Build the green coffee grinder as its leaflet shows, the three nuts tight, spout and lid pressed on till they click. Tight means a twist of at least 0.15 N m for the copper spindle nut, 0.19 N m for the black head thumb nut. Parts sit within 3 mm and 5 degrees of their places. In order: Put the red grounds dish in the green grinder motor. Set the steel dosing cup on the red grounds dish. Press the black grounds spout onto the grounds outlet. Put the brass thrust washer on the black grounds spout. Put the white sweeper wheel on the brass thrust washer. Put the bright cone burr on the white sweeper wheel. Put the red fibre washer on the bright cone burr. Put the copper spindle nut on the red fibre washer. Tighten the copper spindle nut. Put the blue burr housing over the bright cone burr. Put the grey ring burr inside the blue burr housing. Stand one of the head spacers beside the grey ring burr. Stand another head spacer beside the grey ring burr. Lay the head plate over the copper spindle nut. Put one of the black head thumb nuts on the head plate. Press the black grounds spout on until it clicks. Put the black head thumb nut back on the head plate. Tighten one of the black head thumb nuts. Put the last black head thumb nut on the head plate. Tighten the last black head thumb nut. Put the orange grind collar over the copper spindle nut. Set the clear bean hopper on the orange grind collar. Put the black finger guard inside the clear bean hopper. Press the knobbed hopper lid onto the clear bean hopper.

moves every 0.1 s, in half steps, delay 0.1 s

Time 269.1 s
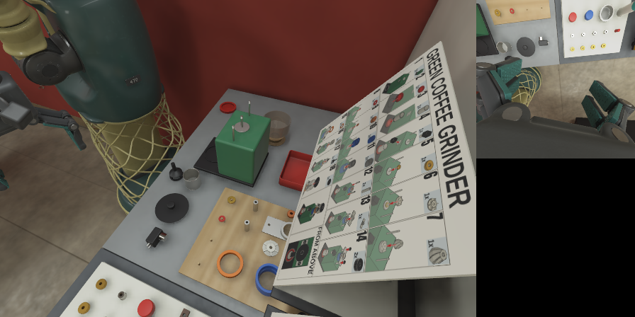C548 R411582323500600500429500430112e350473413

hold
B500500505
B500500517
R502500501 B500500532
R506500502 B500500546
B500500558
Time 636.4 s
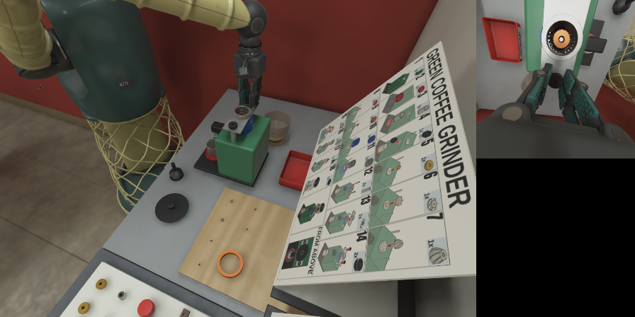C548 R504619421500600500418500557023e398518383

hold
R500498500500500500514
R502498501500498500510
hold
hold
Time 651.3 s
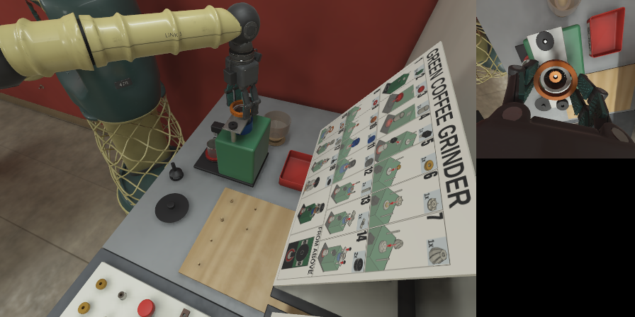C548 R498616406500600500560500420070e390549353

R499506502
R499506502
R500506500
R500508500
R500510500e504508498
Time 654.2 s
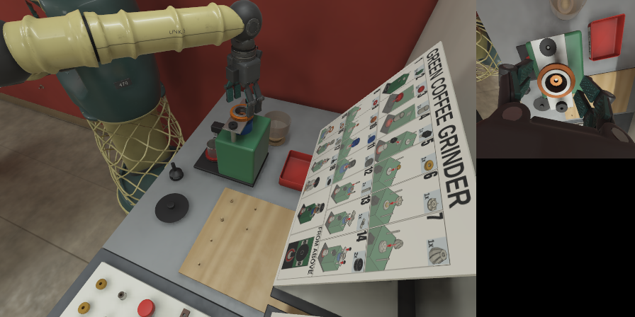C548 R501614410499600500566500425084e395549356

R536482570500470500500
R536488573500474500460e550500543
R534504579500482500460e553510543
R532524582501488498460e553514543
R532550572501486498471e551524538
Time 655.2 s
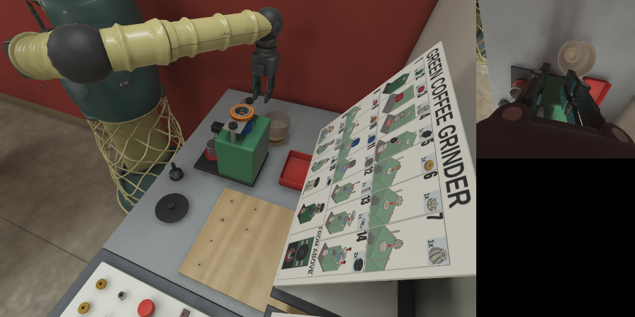C548 R518634442499600500591501459030e421563374

R510572513500480497500e519542505
R507554508500486500500e512530504
R503538503500492500500e509520505
R502524501e503514500
R499512502
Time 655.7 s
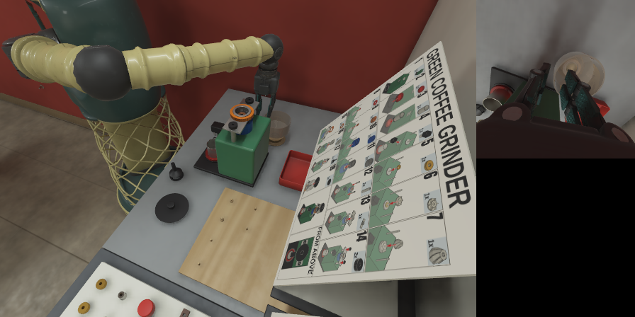C548 R520650445500600500596500473030e424571375

hold
hold
hold
R501514498
R501530498
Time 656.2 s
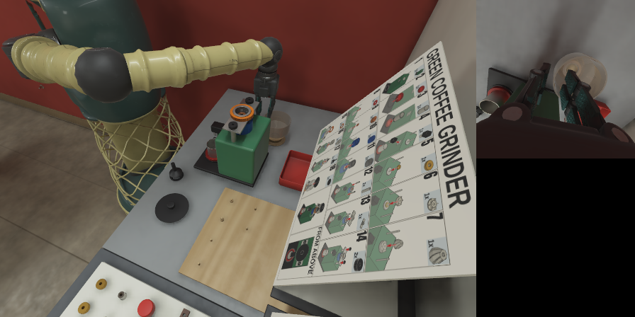C548 R520652445500600500596500473030e424572375

R501534498
R502528501e503522497
R500524500e503520497
R500522500
R500512500
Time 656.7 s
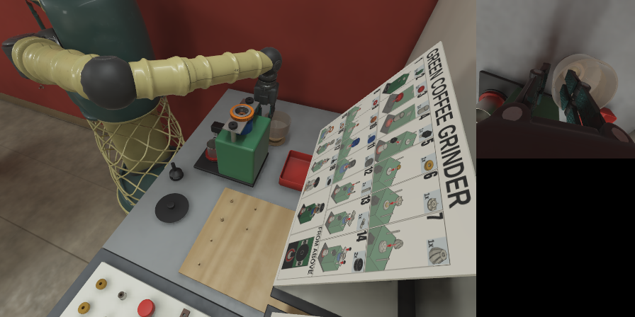C548 R520660444500600500596500473030e425576375

hold
R500498500500500500470
hold
hold
R499500502
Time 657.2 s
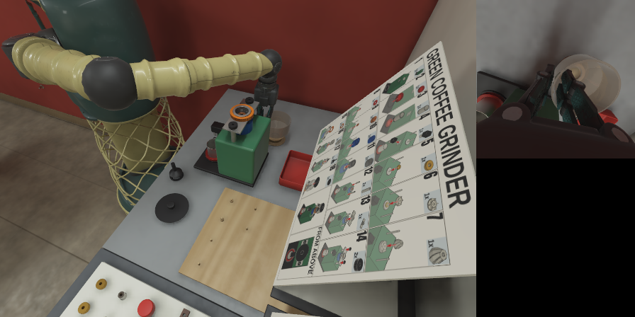C548 R520660445500600500596500473008e426576375

hold
hold
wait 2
R500480500
R500460500
R498440499e491470498
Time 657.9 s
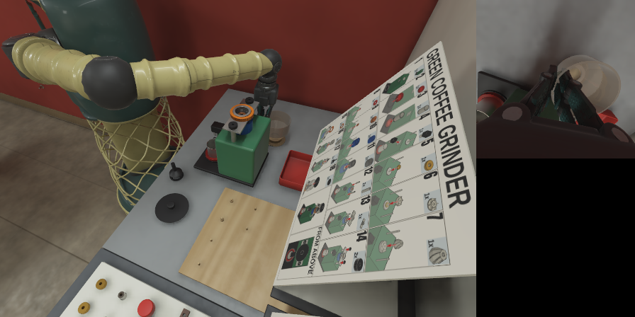C548 R520657445500600500596500473008e425574375

R497430497e490470497
R496418489500498500500e482458493
R493410479e478454490
R490402474500498500500e473454486
R488402470e473456486
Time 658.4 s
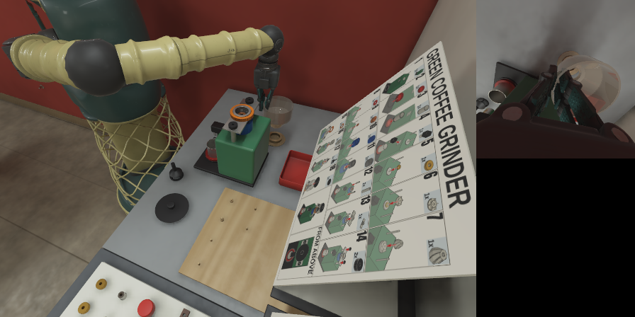C548 R519636441500600500596500474008e420563373

R489402466500498500500e470454486
R489402463e469454488
R487404462e469456488
R483406458500498500500e467458487
R472414452e456460478
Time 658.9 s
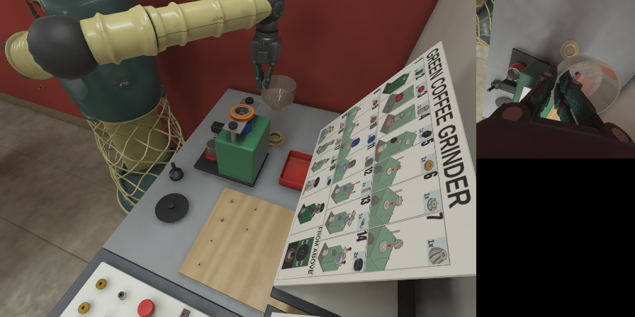C548 R515609432500600500597500475008e411551369

R457426448e448468469
R438442443499498502500e437476457
R425460443e428482450
R421474445e423488446
R422480450e425492450
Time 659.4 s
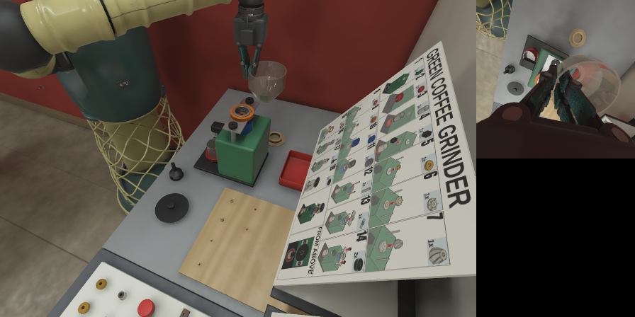C548 R500593417500600500597500477008e393544357

R432488461500498500500e433494459
R447494470e448500469
R468506482
R487516494
R497514500
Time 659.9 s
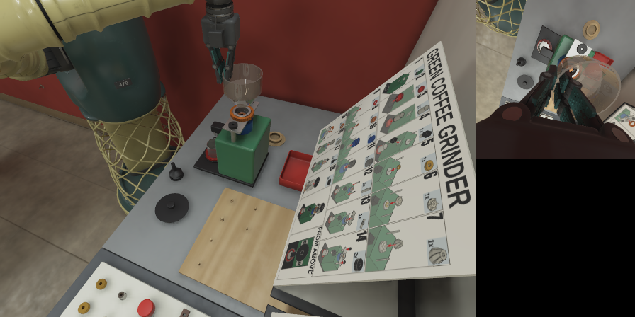C548 R486592408501600500597499477008e381544350

hold
R500500500500500500500
hold
R500500500
hold
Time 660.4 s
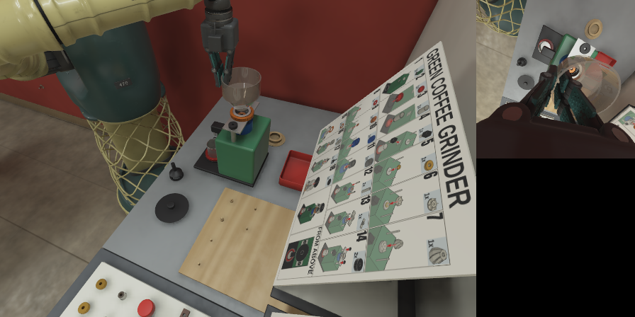C548 R486593408500600500597500477008e381545349

hold
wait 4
R502500501
R502506501
R500510503
R500510503
